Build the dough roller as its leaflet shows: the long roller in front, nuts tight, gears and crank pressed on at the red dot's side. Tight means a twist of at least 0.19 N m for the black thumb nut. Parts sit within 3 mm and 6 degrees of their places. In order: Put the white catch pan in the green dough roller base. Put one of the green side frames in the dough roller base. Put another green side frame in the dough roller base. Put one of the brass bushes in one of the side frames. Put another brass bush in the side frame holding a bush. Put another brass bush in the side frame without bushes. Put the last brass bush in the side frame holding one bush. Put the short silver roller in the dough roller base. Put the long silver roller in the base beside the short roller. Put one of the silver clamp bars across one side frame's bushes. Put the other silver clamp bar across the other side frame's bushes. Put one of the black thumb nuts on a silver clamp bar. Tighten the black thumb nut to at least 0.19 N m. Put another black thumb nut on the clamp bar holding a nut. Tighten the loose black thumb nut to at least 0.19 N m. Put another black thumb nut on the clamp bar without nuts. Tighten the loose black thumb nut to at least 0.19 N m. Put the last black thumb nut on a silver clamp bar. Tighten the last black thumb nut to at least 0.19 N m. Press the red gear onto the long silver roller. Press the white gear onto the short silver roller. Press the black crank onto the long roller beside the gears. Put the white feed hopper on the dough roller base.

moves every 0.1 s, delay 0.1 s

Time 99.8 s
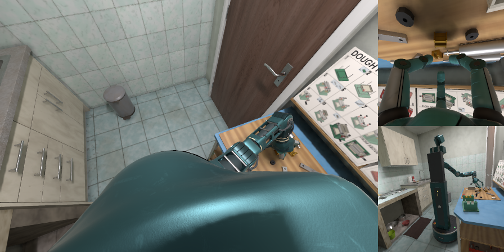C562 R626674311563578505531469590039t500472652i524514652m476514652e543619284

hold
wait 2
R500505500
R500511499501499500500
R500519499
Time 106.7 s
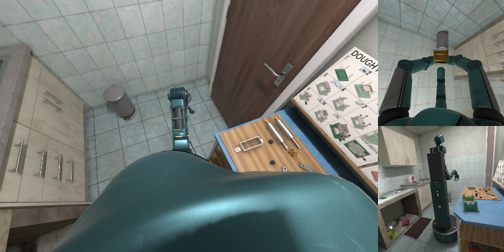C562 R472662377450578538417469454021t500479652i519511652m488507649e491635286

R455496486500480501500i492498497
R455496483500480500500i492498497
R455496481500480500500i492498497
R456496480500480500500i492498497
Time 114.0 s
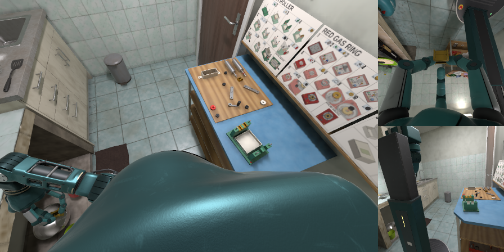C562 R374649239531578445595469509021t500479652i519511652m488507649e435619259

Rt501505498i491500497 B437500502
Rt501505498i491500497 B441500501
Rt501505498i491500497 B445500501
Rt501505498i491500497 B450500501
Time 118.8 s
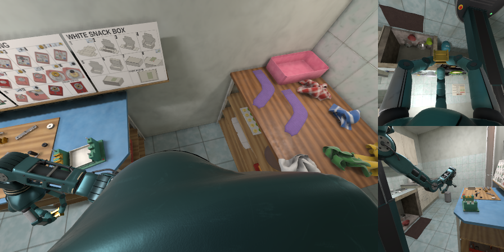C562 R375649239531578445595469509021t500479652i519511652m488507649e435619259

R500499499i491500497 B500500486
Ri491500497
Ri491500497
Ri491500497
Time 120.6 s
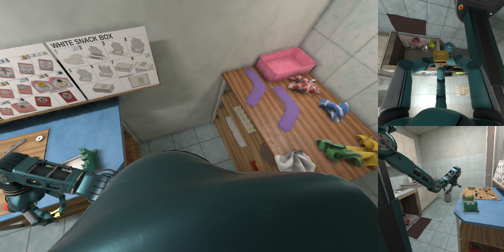C561 R374649240531578446595469509021t500479652i519511652m488507649e434620261

Ri491500497 B563498471
Ri491500497 B567498468
R501499501i491500497 B566498469
Ri491500497 B563498471
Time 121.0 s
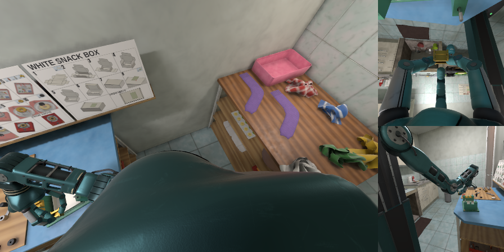C562 R375649239531578446595469509021t500479652i519511652m488507649e435619259

Ri491500497 B557498473
Ri491500497 B549499478
Ri491500497 B538499483
R501499497i491500497 B525500489
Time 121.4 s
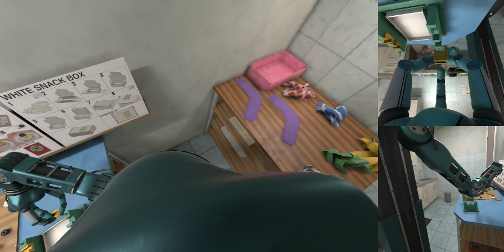C562 R375649239531578445595469509021t500479652i519511652m488507649e435619258

R501499496i491500497 B512500495
Ri491500497
Ri491500497
Ri491500497
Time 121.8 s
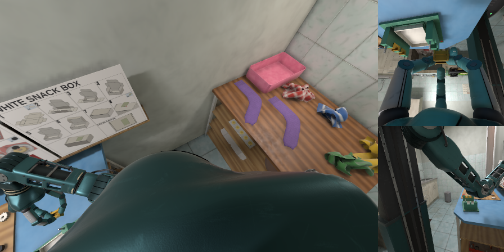C562 R375649239531578445595469509021t500479652i519511652m488507649e435619258

Ri491500497
Ri491500497
Ri491500497
Ri491500497
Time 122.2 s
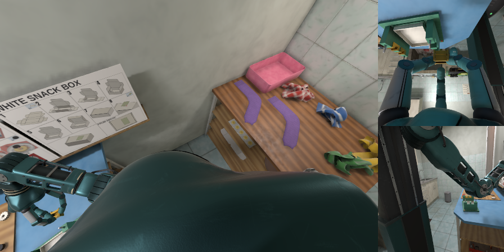C562 R374649239531578446595469509021t500479652i519511652m488507649e435619258

Ri491500497
Ri491500497
Ri491500497
Ri491500497
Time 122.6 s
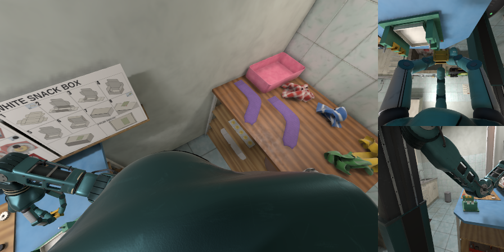C561 R374649239531578446595469509021t500479652i519511652m488507649e435619259

R500499500i491500497
Ri491500497e498504500
Ri491500497e497507501
Ri491500497e496510501
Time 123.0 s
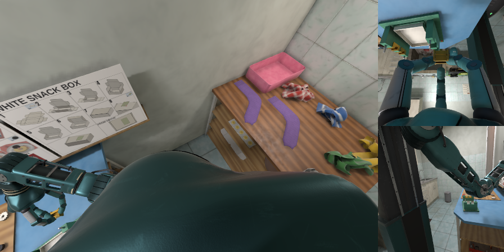C562 R374648239531578446595469509021t500479652i519511652m488507649e434619259

R500498501i491500497e496509501
Rt501504498i491500497e495511501
Rt501504498i491500497e494512502
R500499500i491500497e493513501
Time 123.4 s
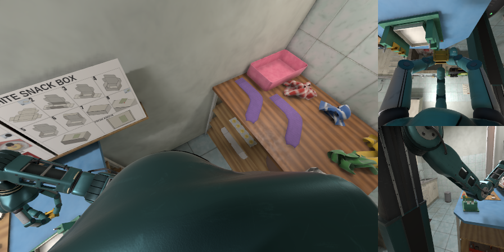C562 R375643239531578446595469509021t500479652i519511652m488507649e433618259

Ri491500497e493513501
Ri491500497e492513502
Ri491500497e492513502
Ri491500497e492513502
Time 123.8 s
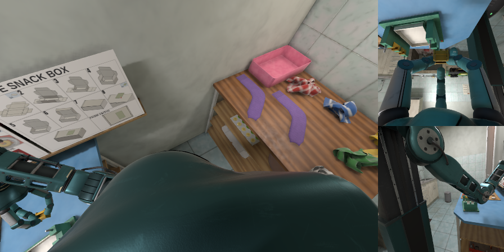C562 R374634239531578446595469509021t500478651i518511652m488507649e430615260

Ri491500497e492512502
Ri491500497e492511502
Ri491500497e493510501
R500500500i491500497e494509501
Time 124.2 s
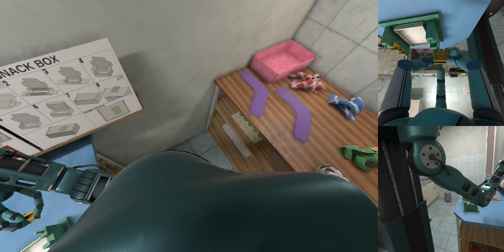C562 R374624239531578446595469509021t500478651i518511652m488507649e427611260

R500500500i491500497e495507501
Ri491500497e496506501
Ri491500497e497505501
R500500500i491500497
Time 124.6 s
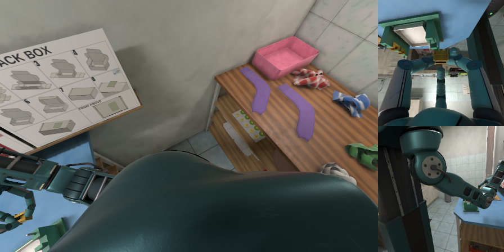C562 R375618239531578446595469509021t500478651i518511652m488507649e425607261

Ri491500497
Ri491500497
Ri491500497
Ri491500497
Ri491500497
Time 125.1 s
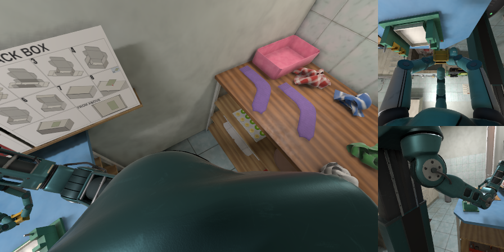C562 R374617239531578446595469509021t500478651i518511652m488507649e424607261

Ri491500497
R501501496500499500500i491500497
R501501490500498500500i491500497
R502502484500496500500i491500497
R502502479500495500500i491500497
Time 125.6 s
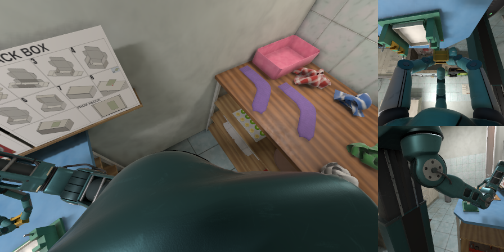C562 R375617236532578446594469511021t500478651i518511652m488507649e424607260

R503504477500494500500i491500497
R503506477500494500500i491500497
R503508478499495500500i491500497
R502508478499495500500i491500497
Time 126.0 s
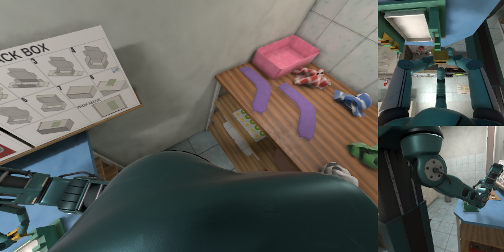C562 R376619227536578449593469518021t500478651i518511652m488507649e424608255

R502515482500496500500i491500497
R502523488500497500500i491500497
R501525494i491500497
R500519499i491500497
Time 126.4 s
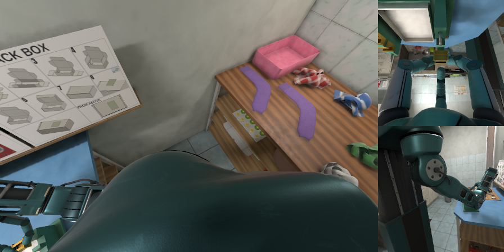C562 R377627221539578451592468524021t500478651i518511652m488507649e426611250

R500511501i491500497
Ri491500497
Ri491500497
Ri491500497
Ri491500497
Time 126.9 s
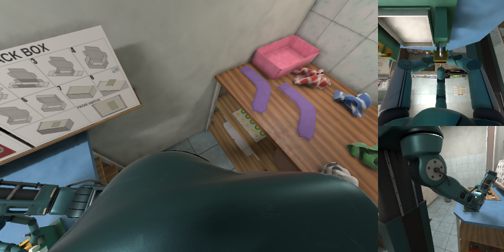C562 R377631221539578450592469523021t500478651i518511652m488507649e428613250

Ri491500497
Ri491500497
Ri491500497
Ri491500497
Ri491500497
Ri491500497
R501501500501499500500i491500497
R500503500501498499500i491500497
R500503500i491500497
R500503500500499500500i491500497
R500503500i491500497
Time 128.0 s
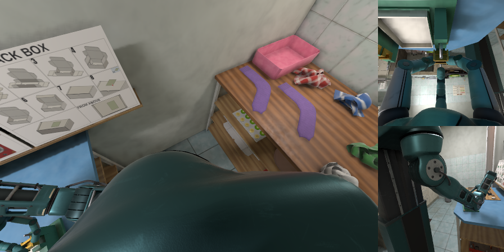C562 R377632221541578452591467525021t500478651i518511652m488507649e427613250

R500503500i491500497
R500503500i491500497
R500504500i491500497
Ri491500497
